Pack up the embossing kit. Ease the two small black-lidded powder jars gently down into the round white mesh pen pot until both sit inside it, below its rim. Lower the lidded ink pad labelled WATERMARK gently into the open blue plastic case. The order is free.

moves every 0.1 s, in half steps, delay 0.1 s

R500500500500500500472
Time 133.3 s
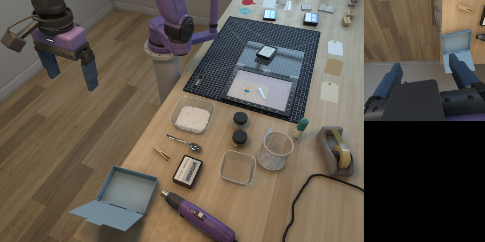C552 R431593356486599493593511466094e479536414

R500500500501484501500
R500500500506458503500
R500500500510430505500
R500500500514410506500
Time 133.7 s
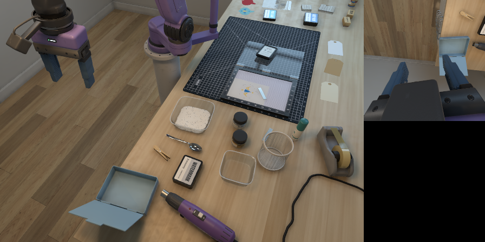C552 R431593356486599493598513487066e479536414

R500500500515400508500
R500500500515396508500
R500500500514398506500
R500500500514404506500
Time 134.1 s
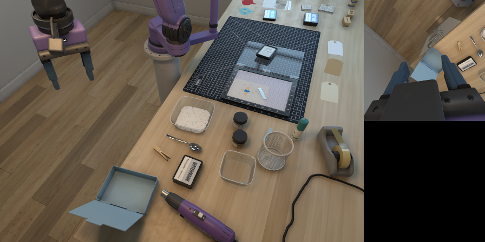C552 R431593356486599493579515559066e478536414

R506502500510422505500
R514506500508444503500
R530514500507458502500
R547522500504462502500
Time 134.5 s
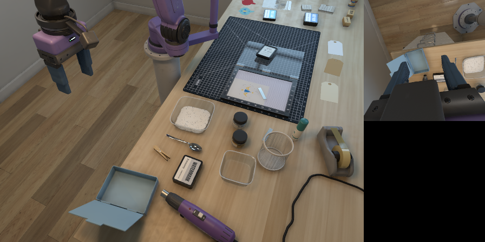C552 R433594356486599494538511592066e478535415

R564528501503462500500
R575534501504462499500
R579536500506462500500
R579536500506462500500
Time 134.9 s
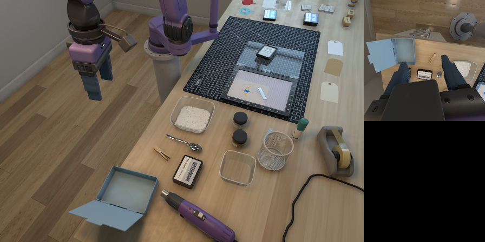C552 R447601356488599493510508599066e484534418

R579536500503462500500
R579538500503462500500
R579538500504462499500
R578538501504462499500
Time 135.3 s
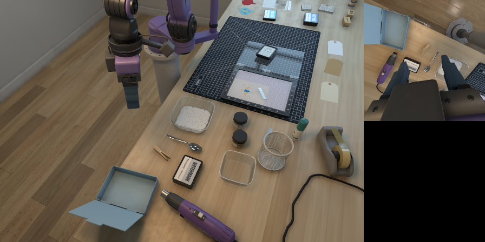C552 R465609356489599493480505598066e490534421

R578540501503462500500
R578540501503462500500
R578540501503462500500
R578540501501462499500
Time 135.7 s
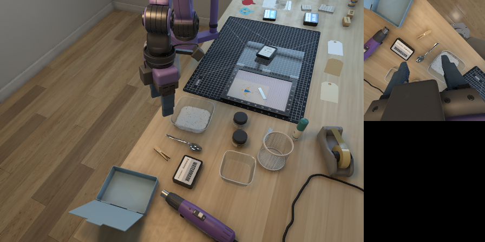C552 R482618356491599493453503588066e494534422

R578542501501462499500
R576542500503462500500
R576542500503462500500e530510480
R576544500501462499500
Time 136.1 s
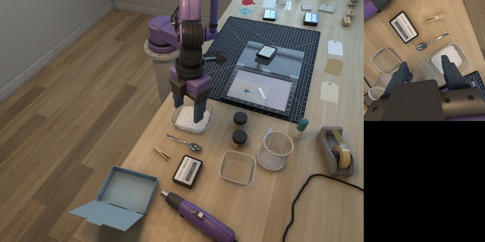C552 R499627356493599492429501570066e499535419

R575546501501462499500
R575546501500462500500
R572546501500462500500
R571548499503462500500
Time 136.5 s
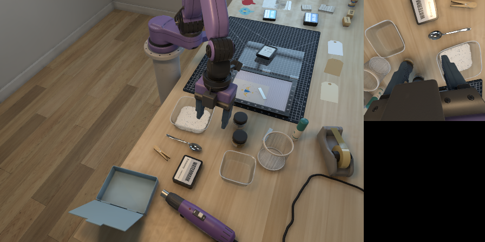C552 R516638356496600491412500547066e506538413

R568550499501462499500
R568552499500464500500
R559548502500470500500
R547540500500476500500
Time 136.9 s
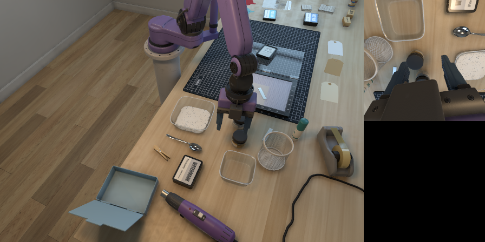C552 R531649356498600492402499521066e514543406

R531528498499482499500
R520518501499488499500
R508510500
R503504500
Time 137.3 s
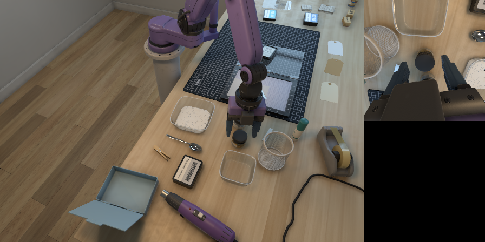C552 R537654356499600491400500509066e519547402

R500500500500500500500
hold
R500500500
R500504500
R499510499
R500518497
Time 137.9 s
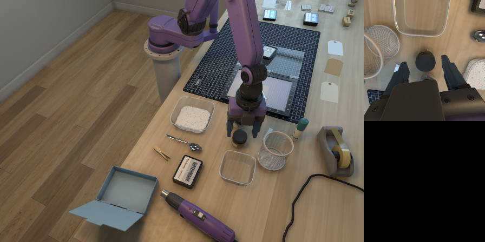C552 R537655356499600491400500509066e519547402

R500524497
R499524499
R499520499
R500512500
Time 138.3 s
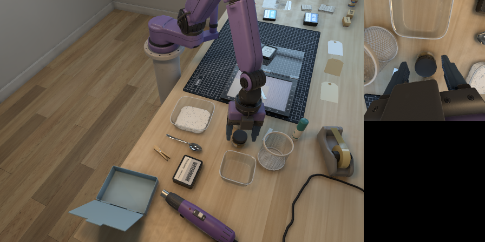C552 R537660355499600491400500509066e521550399

hold
hold
R500500500500500500460
R500500500500500500460
R500500500500500500460
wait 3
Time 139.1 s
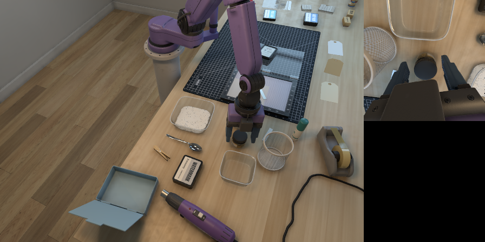C552 R537661355499600491400500509066e521551398

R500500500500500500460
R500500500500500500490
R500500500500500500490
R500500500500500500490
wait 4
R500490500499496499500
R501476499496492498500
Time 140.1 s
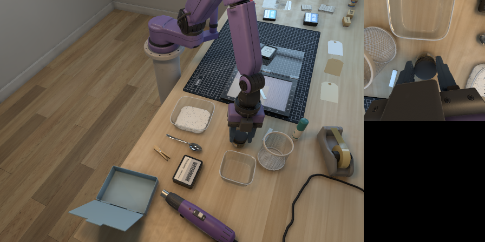C552 R537661355499600491400500509044e521551398

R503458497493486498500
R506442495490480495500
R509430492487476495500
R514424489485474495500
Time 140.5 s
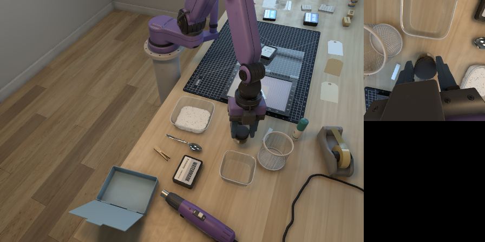C552 R538652355503599486400502498045e518545404

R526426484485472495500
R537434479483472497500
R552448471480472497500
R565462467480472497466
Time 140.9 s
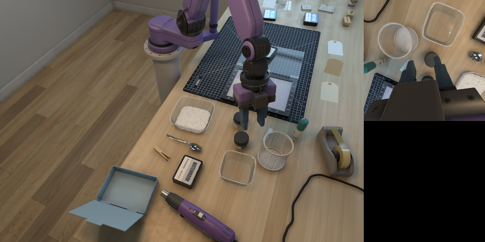C552 R543637351510596476403504478034e514540413

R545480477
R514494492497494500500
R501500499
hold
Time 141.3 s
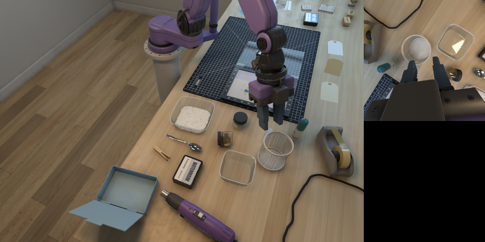C552 R552631347515594469407503465020e516540413

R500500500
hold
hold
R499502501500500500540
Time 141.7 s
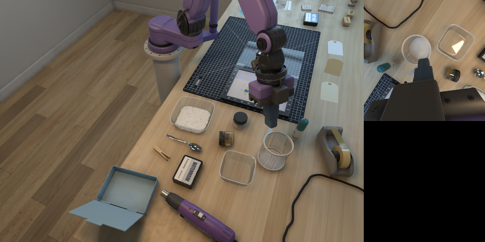C552 R552631347515594469407503464000e516540413

R495508510501500501540
R492518521506498503540
R486532541510496505540
R480548557514496509540
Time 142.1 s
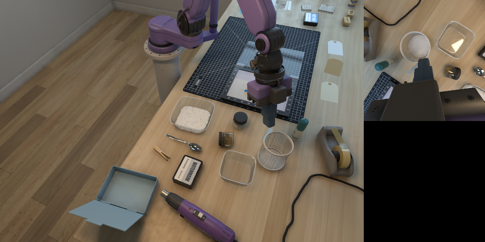C552 R551633349514595471407502464003e516540413

R475558570517496509532
R471562577518496510500
R472560576518496510500
R477554566517496509500
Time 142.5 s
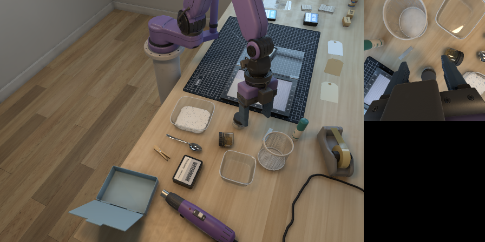C552 R546645363508598482408501461066e518540414

R483538546513496505500
R489522529508498503500
R495510513
hold
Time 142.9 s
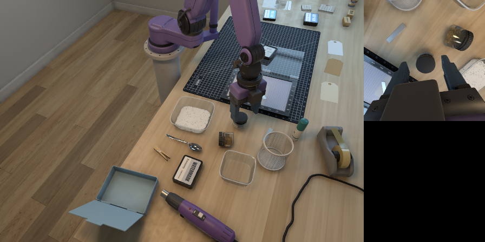C552 R542654374504600492409500459066e520542412

R500500500
hold
R500500500
R500506500
R500514500
R500522500
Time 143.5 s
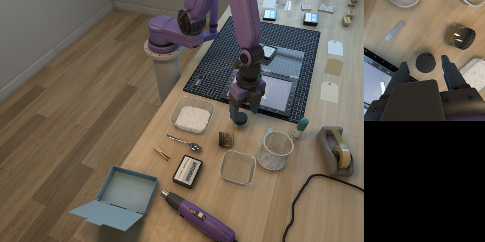C552 R542655375504600492409500459066e520542411

R500526500
R500522500
R500516500
R500510500
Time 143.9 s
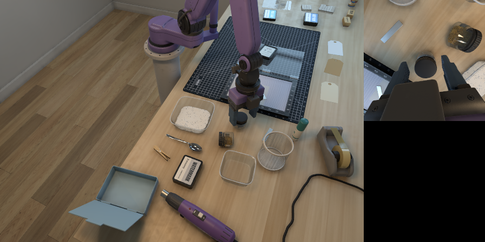C552 R542660375504600492409500459066e522544408

hold
hold
hold
R500498500500498500460
R500500500500498500460
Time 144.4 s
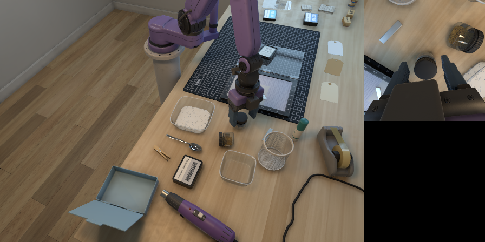C552 R542661375504600492409500459066e523545407

R500500500500500500460
R500500500500500500460
R500500500500500500490
R500500500500500500490
R500500500500500500490
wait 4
R500488500497500500500
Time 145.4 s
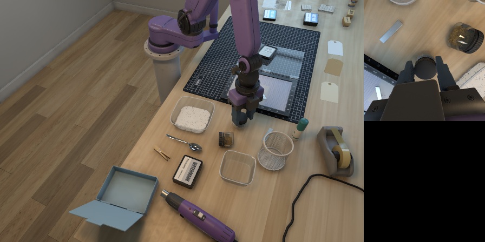C552 R542661375504600492409500458044e523545407

R501474499496500498500
R503454494493500496500
R506434489490500495500
R512418481486498494500
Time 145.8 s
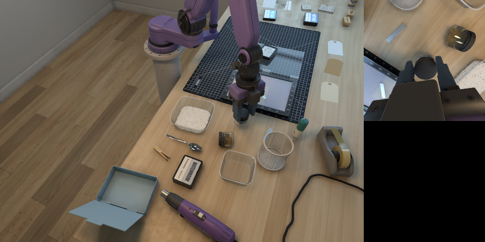C552 R542653374506599488409500458044e520542412

R518414469485498492500
R527424450485498492500
R536440433485498492500
R543458424485498492500
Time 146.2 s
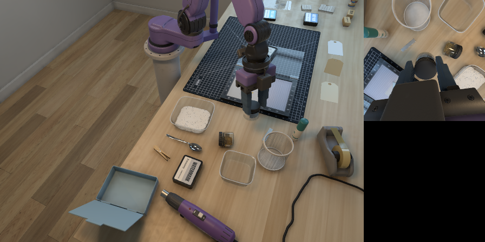C552 R547636365511597477410500457044e514537422

R546474418485498492500
R545488419485498492500
R539496431486500494500
R528500451490500495500
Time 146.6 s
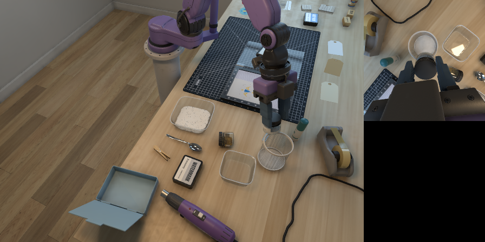C552 R557631348517593467410500456044e517539415

R516504471
R509502486496500498500
hold
R500500500500500500500
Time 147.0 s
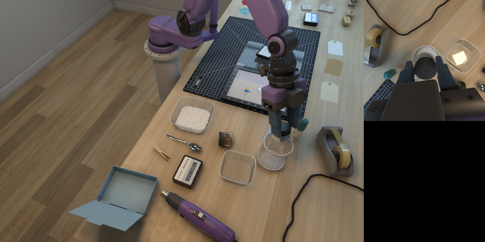C552 R560631342518591463410500456044e520542411

hold
hold
hold
hold
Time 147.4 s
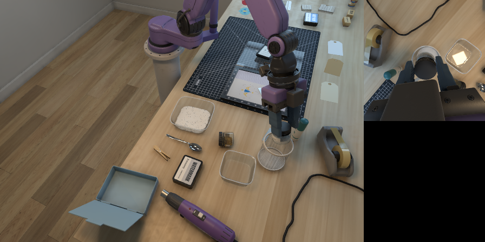C552 R560632342518591463410500456044e520542411

R500512500
R500526497
R502540496
R502548496
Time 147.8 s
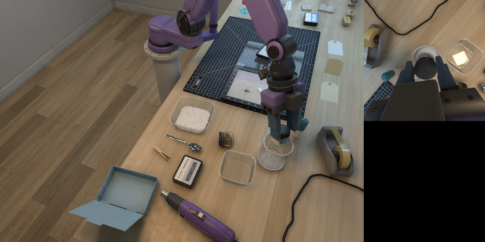C552 R560635342518591463410500456044e521543409

R502546496
R502542496
R501536499
R500528500
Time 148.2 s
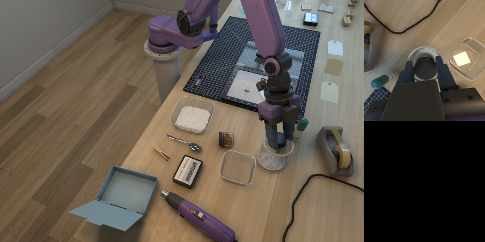C552 R560645341518591463410500456044e524547404

R500520500496500498500
R500514500492500497500
R499508501486500494500
R497506500482500490500
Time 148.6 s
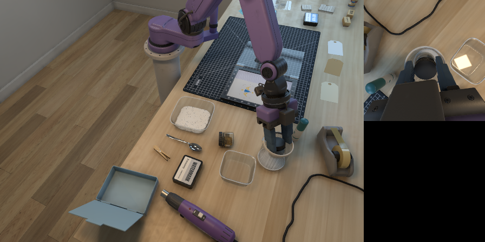C552 R561648341520589458410499456044e525548403

R500502500482500490500
R501500504483500491500
R498498504483500491500e505512528
R497498503483500494500e500504514
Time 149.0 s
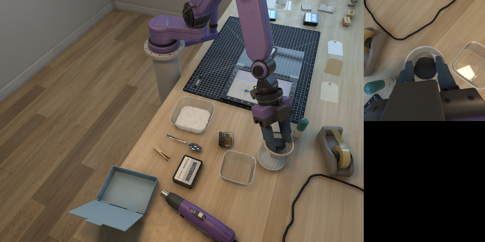C552 R561648341527580447411501455044e527550409

R494496505479500492500
R490492512472500488500
R487492521472500488500
R484496529476500489500e499496496
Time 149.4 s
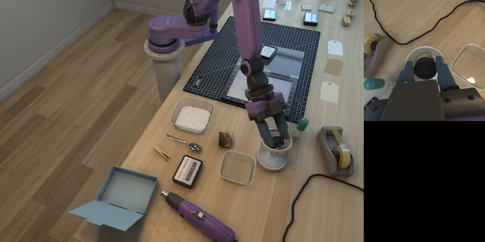C552 R559647343533567434411500455044e526550412

R482500536485502492500e499494493
R479504542492502497500e499494493
R477512543496500498500e500500489
R477522543494498497500e505510479
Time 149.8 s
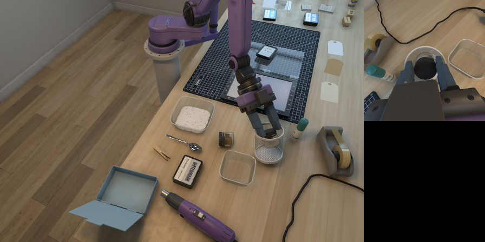C552 R555646351536557426410500456044e526549412

R482532539493498496500e514528462
R486538532488500493500e526550446
R490528518485500492500e524556447
R494516514487500495500
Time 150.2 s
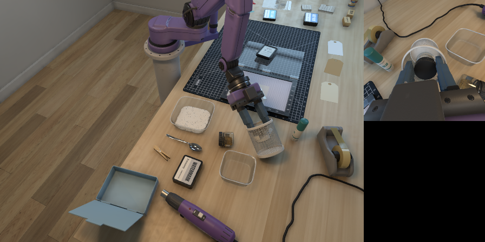C552 R551652359539549422410500456044e529555404

R497506506492500497500
hold
R500500500
hold
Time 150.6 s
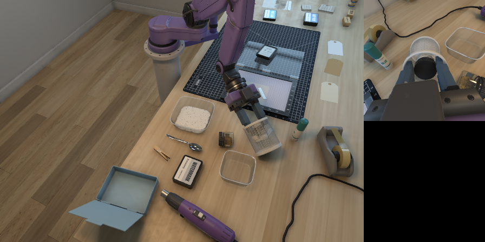C552 R551653360540544419410500456044e531561400

hold
hold
R500500500500500500510
R500500500500500500505
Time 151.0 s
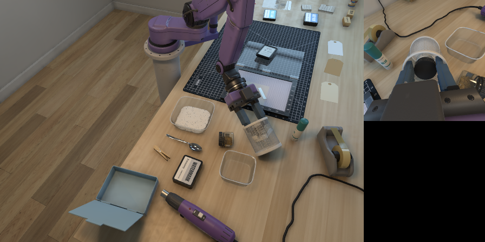C552 R551654360540544419410500456044e531561400

hold
hold
hold
hold
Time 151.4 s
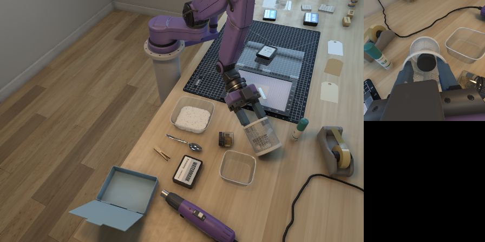C552 R551653360540544419410500456047e531561400

hold
R501500499503500500500
R503498497506500503500
R506496492511500506500
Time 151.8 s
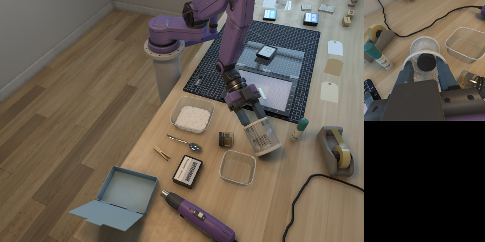C552 R551653360539545420410500456046e531561400

R506494486518500508500
R506492483524500511500
R508492482526500514500
R509492480529500514500
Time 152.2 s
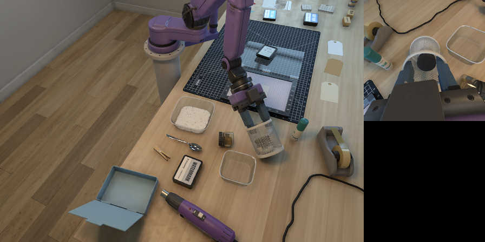C552 R552652357536559428410500456046e528553406

R510494482529500514500
R509496483526500514500
R507496488525500512500
R505498490520500509500
